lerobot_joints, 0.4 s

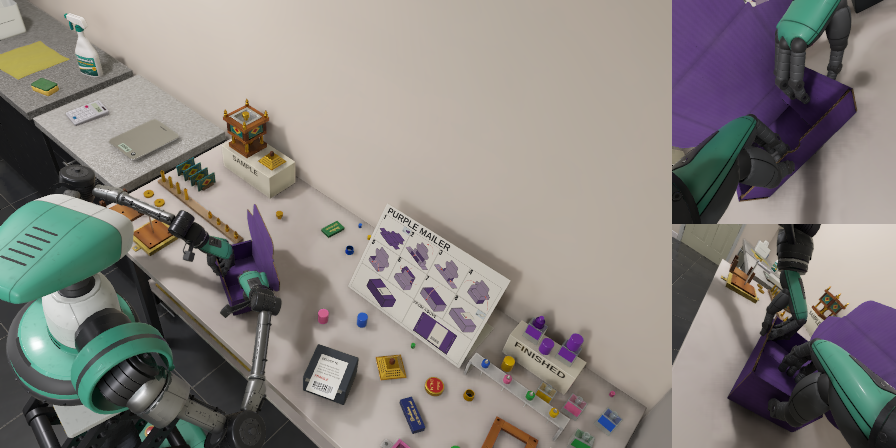R joints 38 36 -46 109 74 -53 -30, 446 14 913, 10 31 -94, 26 91 33, 42, tips 15 19 124, 21 75 125, 4 77 125, -12 72 122, -28 74 109. L joints 72 64 -83 125 54 -57 41, 430 140 903, -6 1 -100, -88 47 6, 0, tips 15 -40 124, 21 -53 126, 4 -50 123, -13 -47 121, -27 -49 109. Torso joints 280. Base. Camera -49 -924 2267, 47 53 -71, 79 -62 5
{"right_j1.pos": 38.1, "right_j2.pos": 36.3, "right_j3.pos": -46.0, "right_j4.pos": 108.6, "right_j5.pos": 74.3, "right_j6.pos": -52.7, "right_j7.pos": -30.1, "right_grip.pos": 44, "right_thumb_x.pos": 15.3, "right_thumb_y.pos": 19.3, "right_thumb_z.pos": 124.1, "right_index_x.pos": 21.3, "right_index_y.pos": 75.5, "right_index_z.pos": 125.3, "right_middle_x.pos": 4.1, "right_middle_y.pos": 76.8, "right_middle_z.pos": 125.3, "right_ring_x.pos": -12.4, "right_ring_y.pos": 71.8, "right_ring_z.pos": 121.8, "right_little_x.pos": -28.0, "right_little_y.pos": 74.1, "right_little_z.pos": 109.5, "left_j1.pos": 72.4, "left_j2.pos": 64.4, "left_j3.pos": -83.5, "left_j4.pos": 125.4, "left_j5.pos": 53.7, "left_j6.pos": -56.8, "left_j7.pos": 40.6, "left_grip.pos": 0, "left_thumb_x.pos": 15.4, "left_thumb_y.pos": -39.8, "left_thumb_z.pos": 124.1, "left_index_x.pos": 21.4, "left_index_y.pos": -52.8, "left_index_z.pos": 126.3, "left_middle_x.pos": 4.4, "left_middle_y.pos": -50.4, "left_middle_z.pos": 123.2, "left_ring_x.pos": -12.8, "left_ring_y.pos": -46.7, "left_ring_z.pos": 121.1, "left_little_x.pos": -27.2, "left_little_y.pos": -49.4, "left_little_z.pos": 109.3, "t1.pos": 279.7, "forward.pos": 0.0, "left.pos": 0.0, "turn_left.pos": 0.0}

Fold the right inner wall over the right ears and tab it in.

{"right_j1.pos": 42.6, "right_j2.pos": 34.0, "right_j3.pos": -49.2, "right_j4.pos": 106.6, "right_j5.pos": 70.3, "right_j6.pos": -58.9, "right_j7.pos": -25.6, "right_grip.pos": 24, "right_thumb_x.pos": 15.3, "right_thumb_y.pos": 25.3, "right_thumb_z.pos": 123.1, "right_index_x.pos": 21.3, "right_index_y.pos": 72.5, "right_index_z.pos": 124.3, "right_middle_x.pos": 4.0, "right_middle_y.pos": 72.6, "right_middle_z.pos": 124.3, "right_ring_x.pos": -12.4, "right_ring_y.pos": 71.4, "right_ring_z.pos": 121.8, "right_little_x.pos": -27.9, "right_little_y.pos": 73.2, "right_little_z.pos": 109.5, "left_j1.pos": 72.0, "left_j2.pos": 64.0, "left_j3.pos": -84.0, "left_j4.pos": 124.7, "left_j5.pos": 53.8, "left_j6.pos": -56.5, "left_j7.pos": 40.1, "left_grip.pos": 0, "left_thumb_x.pos": 17.9, "left_thumb_y.pos": -73.2, "left_thumb_z.pos": 106.9, "left_index_x.pos": 18.2, "left_index_y.pos": -26.7, "left_index_z.pos": 113.1, "left_middle_x.pos": 4.6, "left_middle_y.pos": -47.3, "left_middle_z.pos": 121.8, "left_ring_x.pos": -12.2, "left_ring_y.pos": -44.6, "left_ring_z.pos": 120.0, "left_little_x.pos": -27.1, "left_little_y.pos": -49.3, "left_little_z.pos": 109.4, "t1.pos": 279.3, "forward.pos": 0.1, "left.pos": 0.0, "turn_left.pos": 0.0}
